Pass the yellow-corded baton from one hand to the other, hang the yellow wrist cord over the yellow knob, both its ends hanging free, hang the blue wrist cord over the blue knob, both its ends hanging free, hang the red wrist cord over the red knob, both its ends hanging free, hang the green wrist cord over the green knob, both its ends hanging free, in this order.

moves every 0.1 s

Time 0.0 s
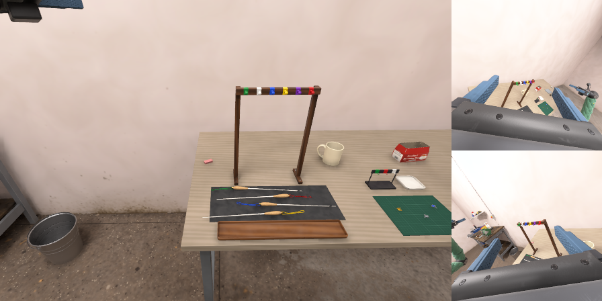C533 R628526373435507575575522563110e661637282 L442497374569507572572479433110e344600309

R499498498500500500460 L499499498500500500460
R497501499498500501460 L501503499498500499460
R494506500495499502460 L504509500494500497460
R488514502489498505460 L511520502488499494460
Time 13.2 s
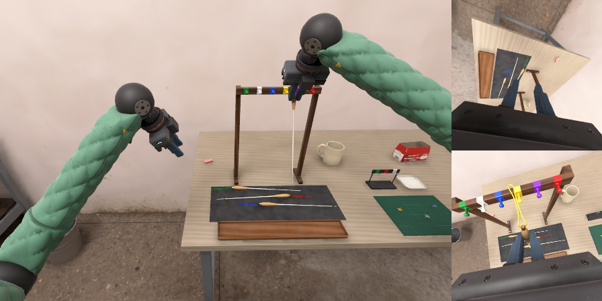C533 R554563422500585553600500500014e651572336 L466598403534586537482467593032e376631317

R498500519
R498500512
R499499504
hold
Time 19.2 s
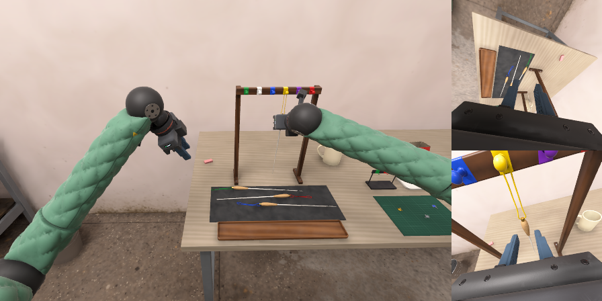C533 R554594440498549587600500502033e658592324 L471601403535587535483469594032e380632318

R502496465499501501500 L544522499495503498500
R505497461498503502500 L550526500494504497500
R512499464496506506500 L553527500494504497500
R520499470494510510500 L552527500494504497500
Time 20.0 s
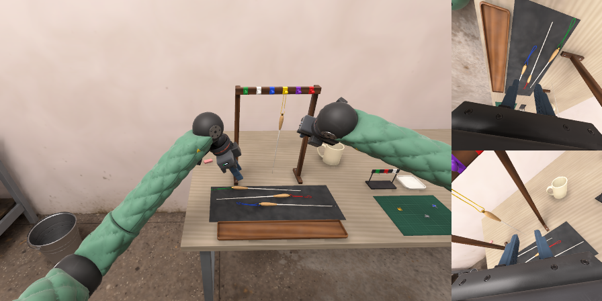C533 R570595418505564577592526472033e670588309 L513623404544589515493487599032e408641325

R540502482488521520500 L552527499494504497500e544508504
R539502482488521520500 L551527500495504497500e544507503
R538502483488521520500 L545528502495504497500
R538502483488520520500 L537530504496503498500
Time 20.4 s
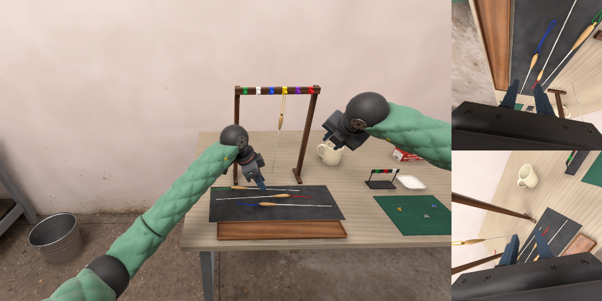C533 R588597410505579561565544438033e677583298 L535637405548587503499497600032e424644326

R533501484489518518500 L524533506497502498500
R528500486491516515500 L514537508498502499500
R519500490493511511500 L505534510499501499500
R512500493495507507500 L501530509
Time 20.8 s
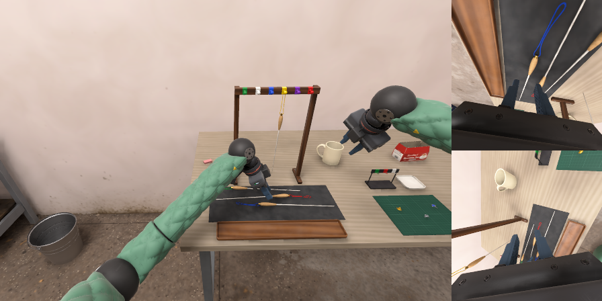C533 R599598405499586551542547422033e683578288 L541652408549587500502500600032e430647324

R506499496498504504500 L499522507500500499500
L498513504
L498505501
L499501499500500500500
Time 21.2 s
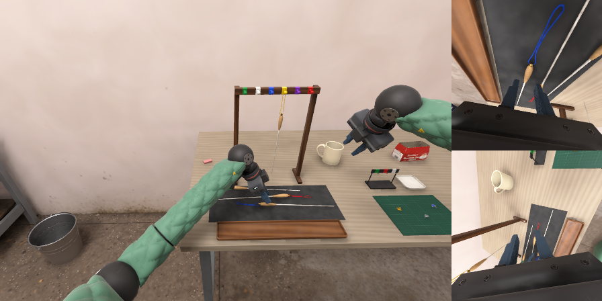C533 R600598405499586550539547421033e684576286 L541657410550587499502500600032e430648323

hold
hold
L498502499500501500495
L496507498
L496512497
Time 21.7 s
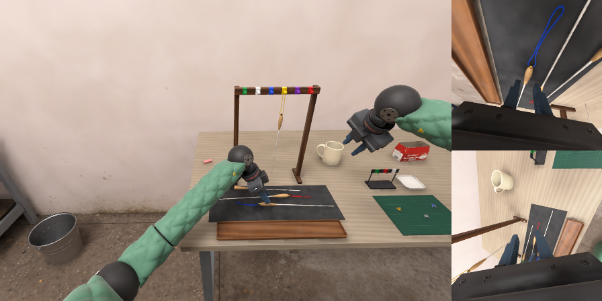C533 R600598405499586550539547421033e684577286 L541659410550587498503500600027e430648323

L497513498
L498511498
L498507499
L499503499
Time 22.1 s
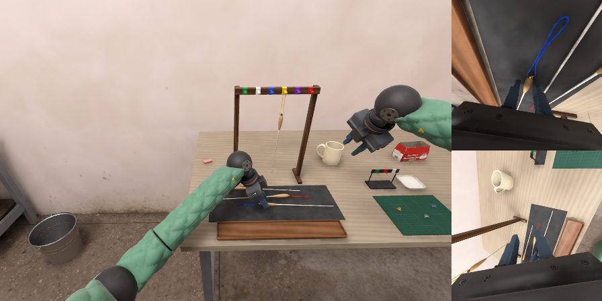C533 R600598405499586550539547421033e684577286 L540664410550587498503500600027e429650321

hold
hold
L499498499500500500473
hold
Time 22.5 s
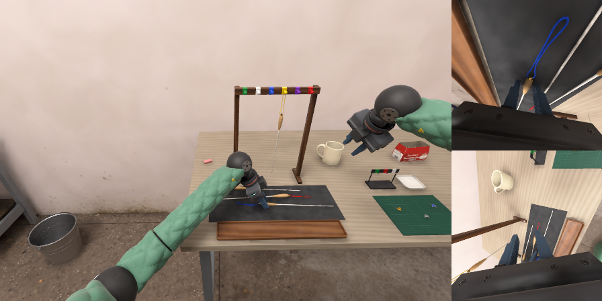C533 R600598405499586550539547421033e684577286 L540665410550587498503500600027e429650321

hold
hold
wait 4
L500494498
L500488498e507497503
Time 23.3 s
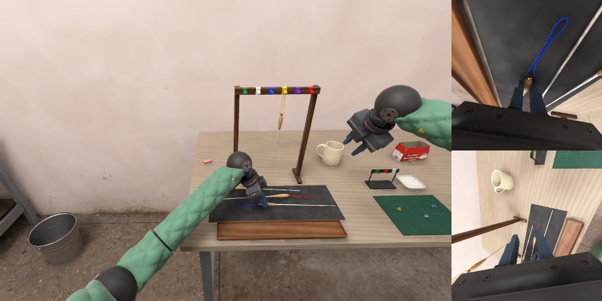C533 R600598405499586550539547421033e684577286 L540665410550587498503500600013e429650321

L499478497501501500500e507494506
L499470495501502501500
L499458493502504502500
L499451492503506504500
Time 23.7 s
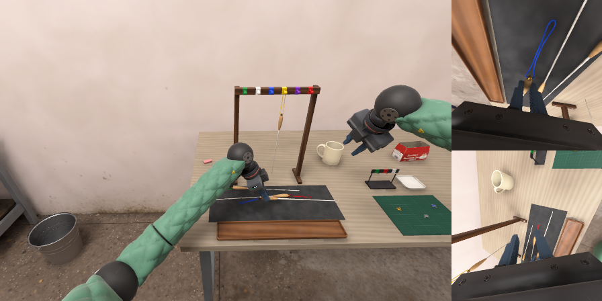C533 R600598405499586550539547421033e684577286 L540655408549587499504499600013e429647324

L498443491506510506500
L498443491508514508500
L499441494511518510500
L499444496512521512500e507453531
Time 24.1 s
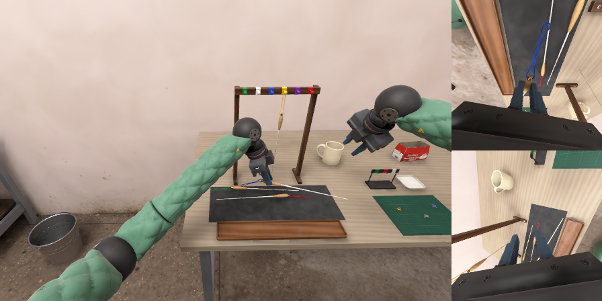C533 R600598405499586550539547421033e684577286 L540631405539592501524489596013e428633334

L499445499514524514500e508448532
L500448500514525515500e507445530
L500446502516526516500e507441529
L500445502516527516500e506441525
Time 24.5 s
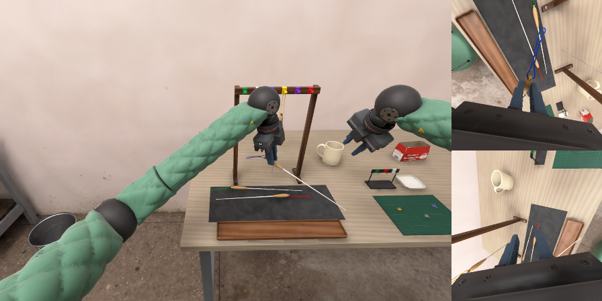C533 R600598405499586550539547421033e684576286 L540609406520597510559479578013e429611346

L500447502515526515500
L500445502515527515500
L500446502515526515500
L501445503516526515500
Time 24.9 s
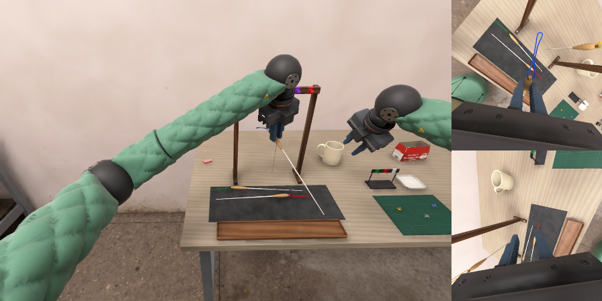C533 R600598405499586550539547421033e684576286 L540587407506596527587482545013e429587354

L502447504516525515500
L502450506515524514500
L501459511512520511500e498448504
Re498504504 L500469518509515508500e494443501
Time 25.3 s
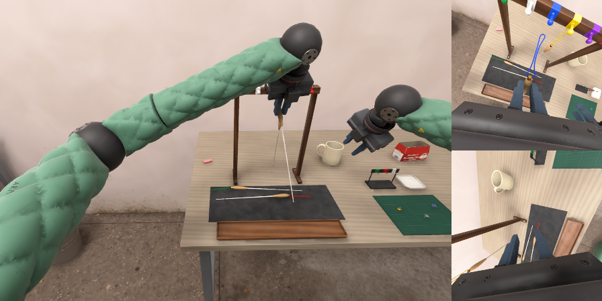C533 R600598405499586550539547421033e683576286 L541568411499589545599495511013e427564357

L498481527506509505500e497451500
L498491532503505502500e506474500
L499499532
L499502528
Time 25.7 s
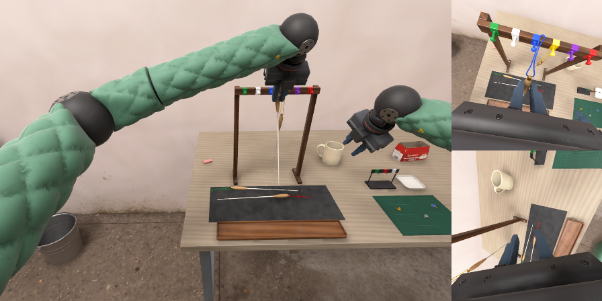C533 R600598405499586550539547421033e684576286 L541564423499587550600500501013e426550357

L499501520
L498500513
R499497497
L498498500
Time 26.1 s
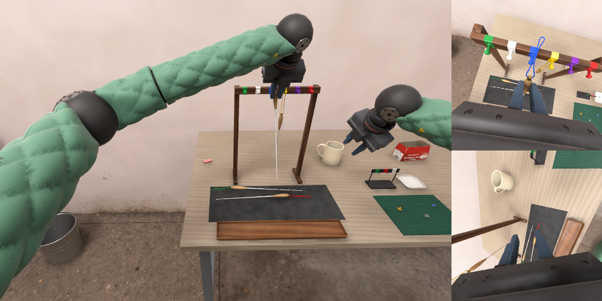C533 R600598404499586550539547421033e684576285 L541564430499587550600500502013e427550356

hold
hold
hold
hold
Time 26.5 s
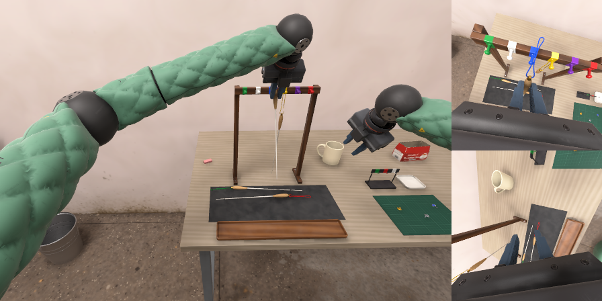C533 R600598404499586550539547421033e684576286 L541564430500587550600500502013e428550357

hold
L499500501
L499502504
L499505508
L499506510
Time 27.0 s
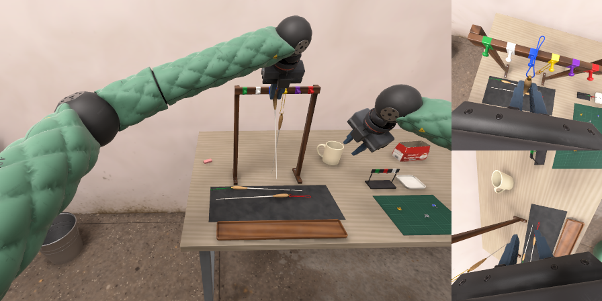C533 R600598404499586550539547421033e684576286 L541566432500587550600500501013e428551357

L498508510
L499508507
L499507504
L499506501
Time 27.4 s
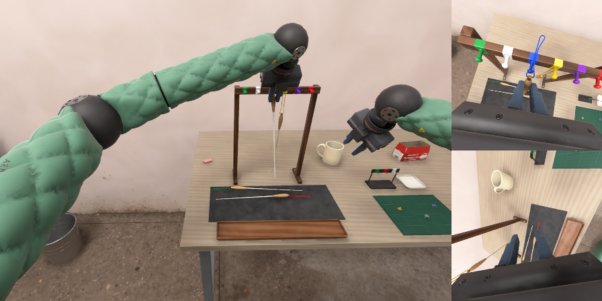C533 R600598404499586550539547421033e684576285 L541570436499587550600500502013e429552357

L499507499
L499508499
R499498499 L499508500
L499508500
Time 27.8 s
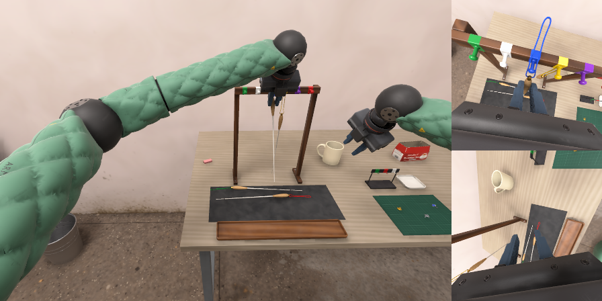C533 R600598404499586550539547421033e684576286 L541574436500587550600500502013e429554357

L499506500
L499504499
L498501499
hold
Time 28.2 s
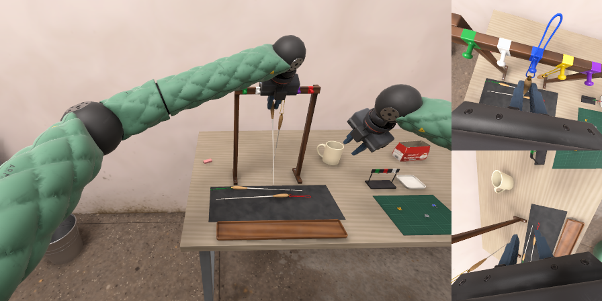C533 R600598404499586550539547421033e684576285 L541576437500587550600500502013e429556357

hold
hold
hold
L500501500501500501500
L499504501503500501500
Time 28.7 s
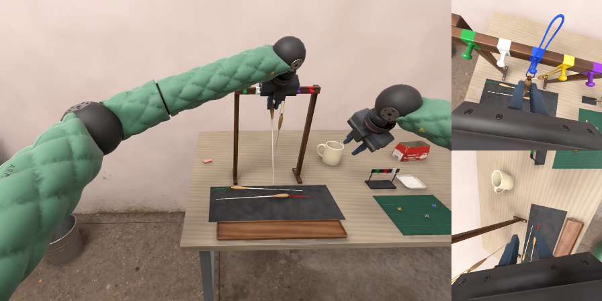C533 R600598405499586550539547421033e684576286 L541577437499586551600501502013e429556357

L499508503507500500500
L499512505510500500500
L499514506513500500500
L498515507515500500500
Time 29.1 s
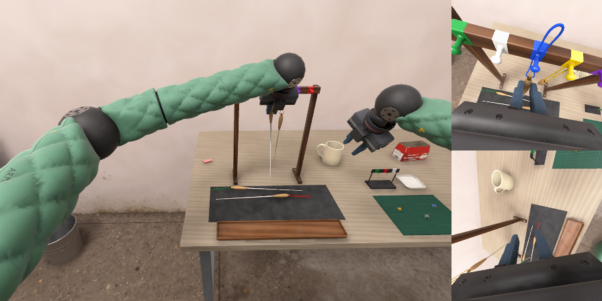C533 R600598405499586550539547421033e684576286 L541582440499577563600500502013e426559357

L498513506514501500500
L499513504512501500500
L500512503511500500500
L499512503511500500500
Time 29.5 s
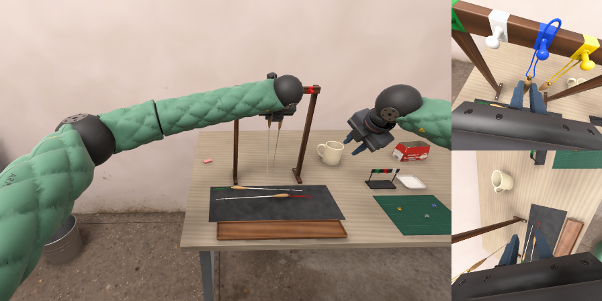C533 R600598405499586550539547421033e684576286 L541589442499565576600500501013e423562356

L499512503511500500500
L498511503510500500500
L499509502509500500500
L499506501507500500500
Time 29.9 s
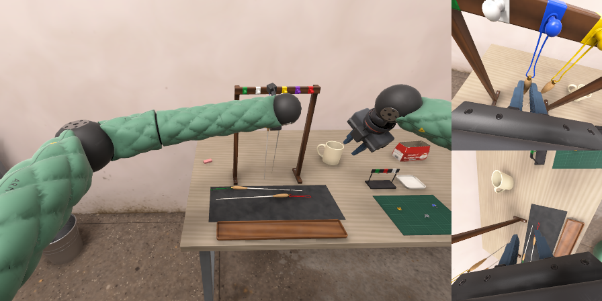C533 R600598405499586550539547421033e684576286 L541593444499556583600500501013e422566356

hold
L500500499
hold
L499499499
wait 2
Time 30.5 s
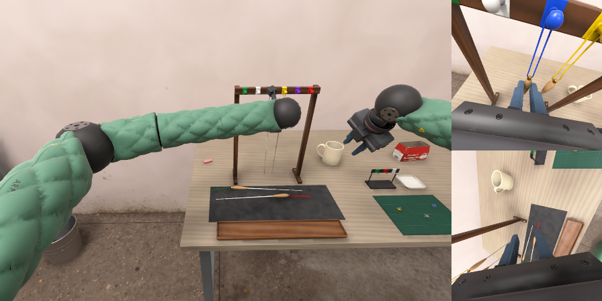C533 R600598405499586550539547421033e684576286 L541594444499553585600500501013e422567356

L499498499
L499496499500500500519
hold
hold
hold
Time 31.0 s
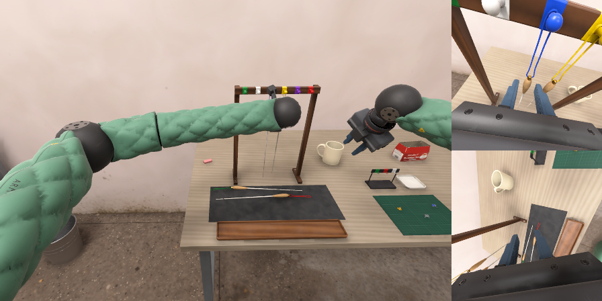C533 R600598405499586550539547421033e684576286 L541594444499553585600500501032e422567356

hold
hold
hold
hold
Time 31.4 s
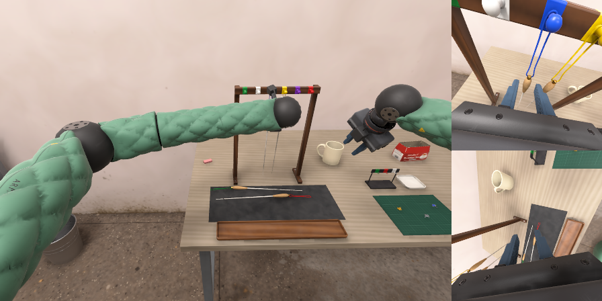C533 R600598405499586550539547421033e684576286 L541593444499553585600500501032e422567356

hold
hold
R494503500498500501500 L499499493
R488509501495501504500 L500500486
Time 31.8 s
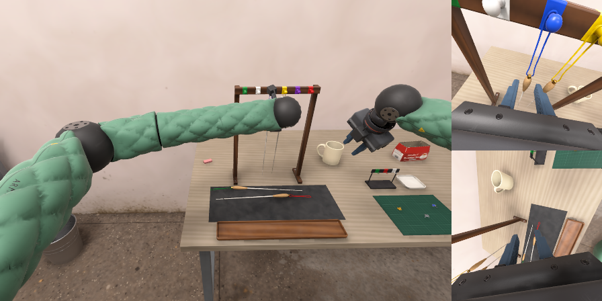C533 R599598405498587550539546420033e683577286 L541593444499553585600500501032e421567356

R479518503492503507500 L500499477
R472526504489504510500 L499497470
R464534506486505512500 L497496464499498498500
R459538507484505514500e474534534 L495497461497497496500
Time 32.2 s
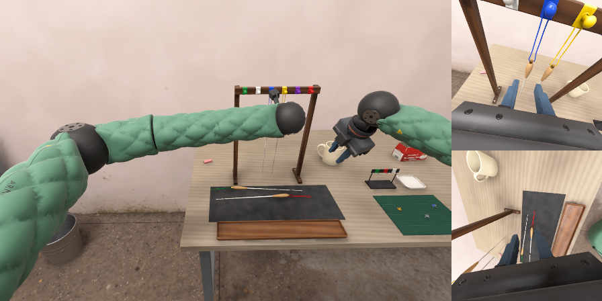C533 R589609407488592536529538412033e677586296 L541593432499553585600499502032e418568356

R457539507483505515500e472534533 L490499464494494492500
R457539507483506516500e471535530 L485501468492490488500
R456540508482506516500e469537529 L479503473489486483500
R458539508483505515500e468537526 L476503479487484479500
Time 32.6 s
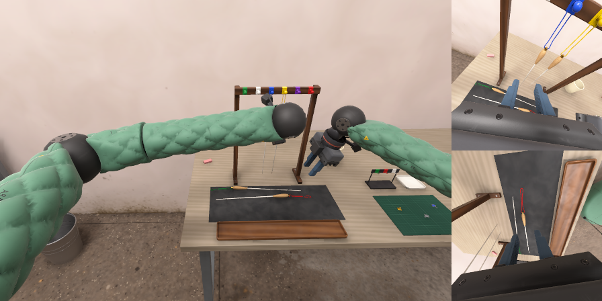C533 R571626411469594515515520403033e667599307 L536594419498562578598484515032e413575354

R462539509485505513500 L473504481485483476500
R469539510488504511500 L473504481484482476500
R480538512492503508500 L474503481485482476500
R489536512495502505500 L475503481485482477500
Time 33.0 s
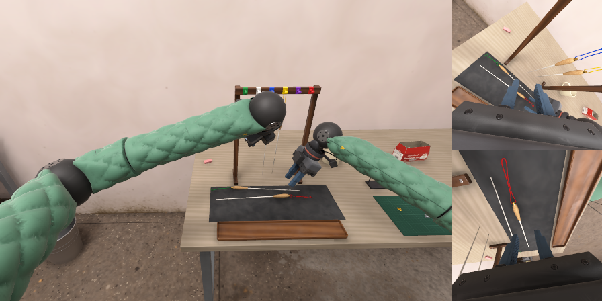C533 R559643415455589500507504400033e657611313 L526596412504577564581460543032e406589349

R495534512497501503500 L474503481485482476500
R498528511498501502500 L476502482485483477500e485537484
R499519508 L478502484487484479500
R499512504 L481501486489487482500
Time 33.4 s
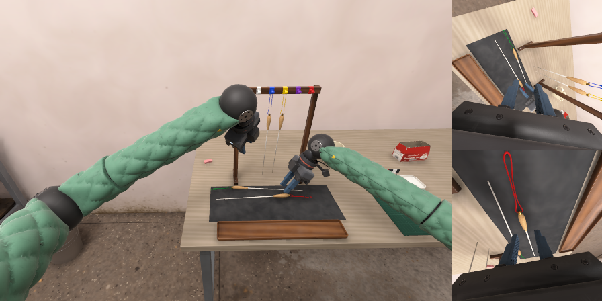C533 R558655420452587497506500400033e653617315 L516597405517585549551450570032e399604342

R499505501 L486501489492490487500
L491500492494494492500
L496499496497497496500
hold
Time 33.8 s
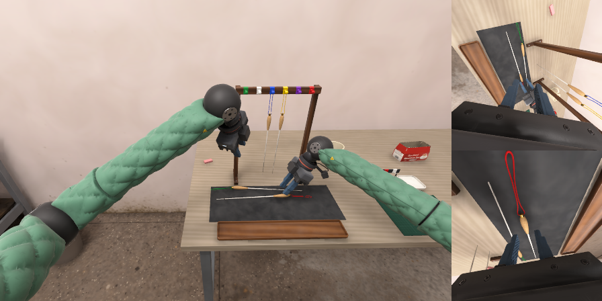C533 R558657421452588497506500400033e653617315 L512598402525587543537450579032e397611339

hold
R500503499500500500495
R501508499500501500500
R501512499
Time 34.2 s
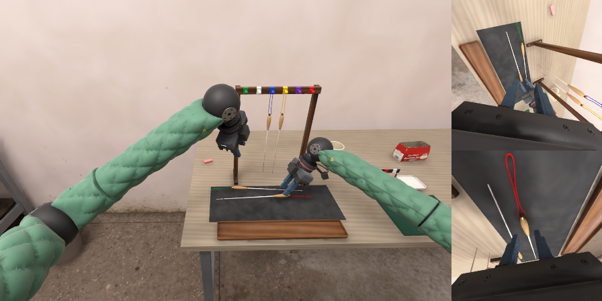C533 R558659421452588497505500400027e652618315 L512598402525587543537450579032e396611339

R501513499
R500512499
R500508499
hold
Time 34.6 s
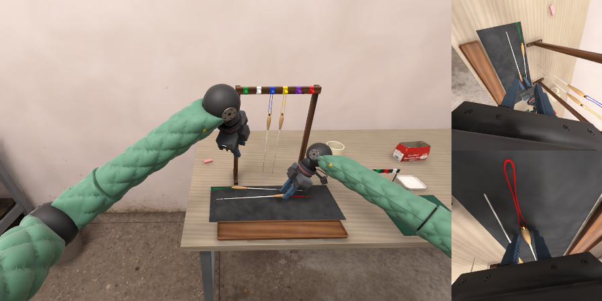C533 R559664421452588497505500400028e652620314 L512598402525587543537450579032e396611339

R499499499
R499498499500500500473
hold
hold
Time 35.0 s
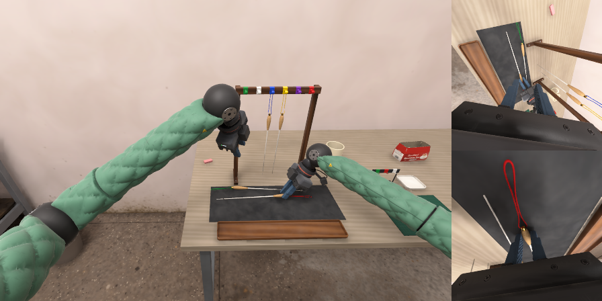C533 R559665421452587497505500400014e652620314 L512598402525587543537450579032e396611339

hold
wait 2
R499494498
R499488497
R500478495
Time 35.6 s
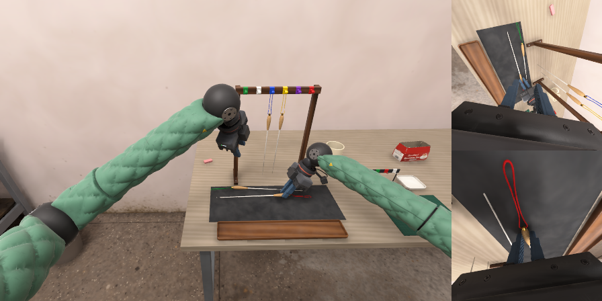C533 R559663421452587497505500400014e652619314 L512598402525587543537450579032e396611339

R500469492501499499500
R500459488503496498500
R500452485504494497500
R502445483505490495500
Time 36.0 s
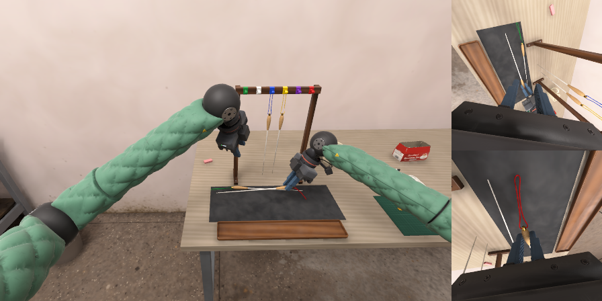C533 R559648416454589498509503400014e656613314 L512598402525587543537450579032e396611339

R503441483508487492500
R506443486510483490500
R508445489512479488500
R511445493514476487500
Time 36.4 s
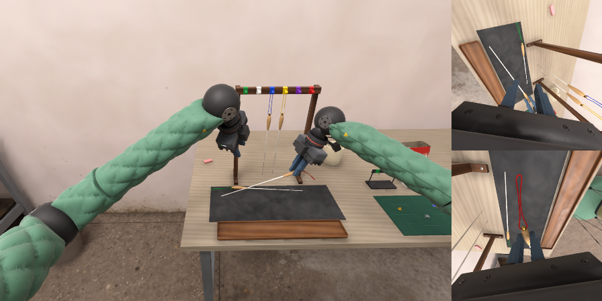C533 R562625411466594502533514407014e660602316 L512598402525587543537450579032e396611339

R513448496515474485500
R513448497516473485500
R513446497516473485500
R512447498516474485500
